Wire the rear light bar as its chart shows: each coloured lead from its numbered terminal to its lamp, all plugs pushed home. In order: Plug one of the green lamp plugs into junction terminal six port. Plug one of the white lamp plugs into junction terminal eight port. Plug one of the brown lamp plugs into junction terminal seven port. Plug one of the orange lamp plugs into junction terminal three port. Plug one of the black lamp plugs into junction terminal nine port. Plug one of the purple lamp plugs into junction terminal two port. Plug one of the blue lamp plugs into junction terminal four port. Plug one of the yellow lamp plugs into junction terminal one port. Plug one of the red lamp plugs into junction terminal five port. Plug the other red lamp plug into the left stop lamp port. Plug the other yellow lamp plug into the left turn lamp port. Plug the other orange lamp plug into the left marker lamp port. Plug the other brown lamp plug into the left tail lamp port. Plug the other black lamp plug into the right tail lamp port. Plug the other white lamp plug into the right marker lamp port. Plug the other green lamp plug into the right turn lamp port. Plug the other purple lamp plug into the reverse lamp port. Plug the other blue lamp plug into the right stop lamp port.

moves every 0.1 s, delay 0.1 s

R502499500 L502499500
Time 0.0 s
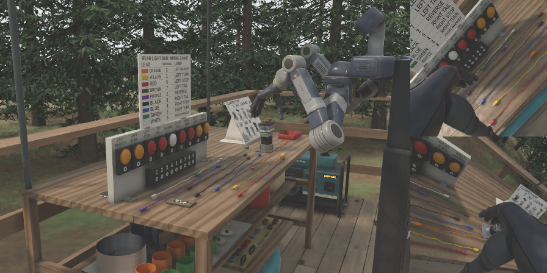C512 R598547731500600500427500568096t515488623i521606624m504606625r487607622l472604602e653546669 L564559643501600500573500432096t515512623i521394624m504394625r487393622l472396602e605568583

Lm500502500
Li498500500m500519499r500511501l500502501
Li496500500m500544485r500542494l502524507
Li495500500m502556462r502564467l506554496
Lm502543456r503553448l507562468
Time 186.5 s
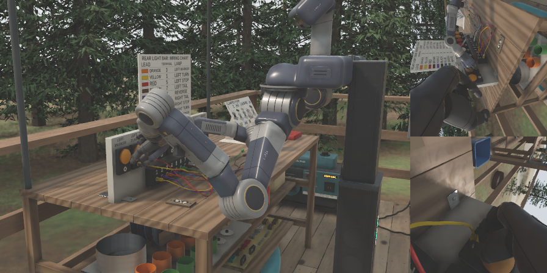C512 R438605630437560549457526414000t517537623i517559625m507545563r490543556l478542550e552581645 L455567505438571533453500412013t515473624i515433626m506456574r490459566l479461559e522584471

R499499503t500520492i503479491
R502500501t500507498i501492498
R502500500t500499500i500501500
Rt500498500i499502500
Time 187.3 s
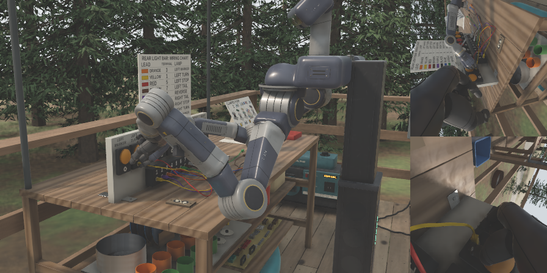C512 R438606630437559550456526414008t516531624i516564625m507544563r490543556l478542551e553582645 L455568505438571533453500412013t515473624i515433626m506456574r490459566l479461559e522584471

Rt499496500i499502500m500498508r500498507l501498506
R504497499500501500500m500500506r500500504l501499503
R507495497m500500502r500499503l501498503
R511490495m500500502r500500502l500499503
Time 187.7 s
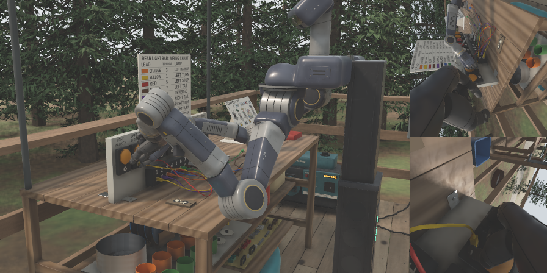C512 R440604629437559551455526414012t516528624i515567625m507543571r490541562l479539556e554582645 L455568505438571533453500412013t515473624i515433626m506456574r490459566l479461559e522584471

R515486493500501500500m500500502
R522485490499504500500r500500502
R529487490498507500500m499501502r500500502l500500501
R539490504497511501500l500500501
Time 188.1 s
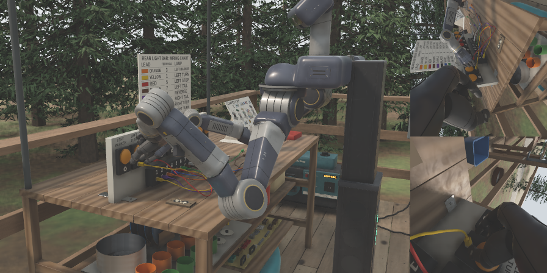C512 R448599625440560553451524416012t516528624i515567625m507543573r490541565l478539559e558586645 L455568505438571533453500412013t515473624i515433626m506456574r490459566l479461559e522584471

R546493521497514502500
R547496534497515502500
R545499541497515501500e536519502
R542501544497515501500
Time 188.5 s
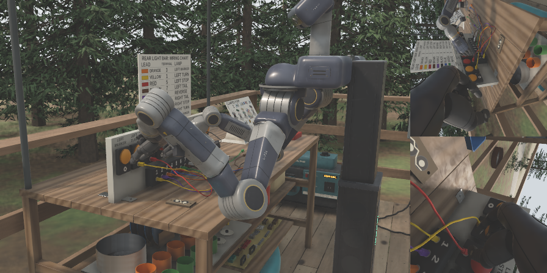C512 R470597640452561563431518429012t516528624i515567625m506543574r490541565l478539559e573596646 L455567505438571533453500412013t515473624i515433626m506456574r490459566l479461559e522584471

R541502545497515501500
R542502545497515501500
R542501545497515501500
R542501546497516501500
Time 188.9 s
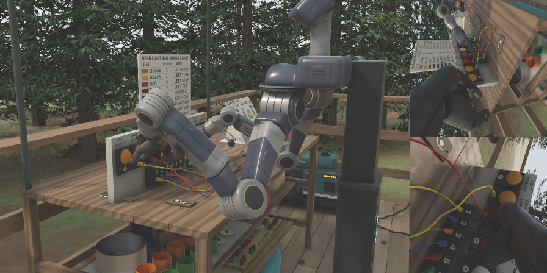C512 R486598657463563568419514443012t516528624i515567625m506543574r490541565l478539559e588603641 L455568505438571533453500412013t515473624i515433626m506456574r490459566l479461559e522584471

R542502545497516501500
R542502545497515502500
R542501545497515502500
R541501545497515501500
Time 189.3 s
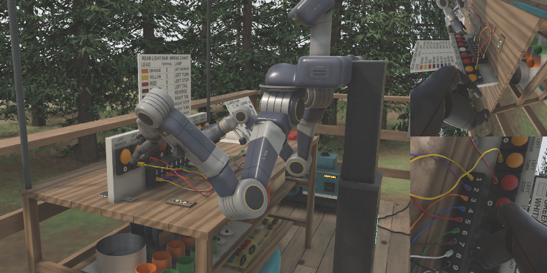C512 R505599677477566572408508463012t516528624i515567625m506543574r490541565l478539559e597607633 L455568505438571533453500412013t515473624i515433626m506456574r490459566l479461559e522584471

R541501545497515501500
R542501544497515501500
R542501544496515502500
R541501545497515502500
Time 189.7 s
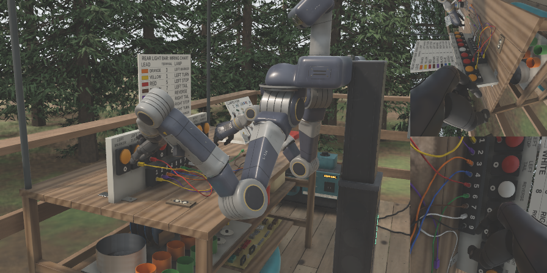C512 R523599696492570571401505484012t516528624i515567625m506543574r490541565l478539559e601608631 L455568505438571533453500412013t515473624i515433626m506456574r490459566l479461559e522584471

R541501545497515501500e506498508
R542501545497515501500e506496512
R542501545497515502500e505496513
R541501545497515502500
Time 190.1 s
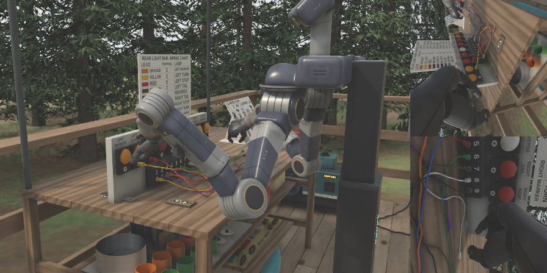C512 R544600718508574567400502509012t516528624i515567625m506543574r490541565l478539559e603606635 L455568505438571533453500412013t515473624i515433626m506456574r490459566l479461559e522584471

R541501545497515502500
R540504545497515502500
R539509545497515501500
R535517545497514501500
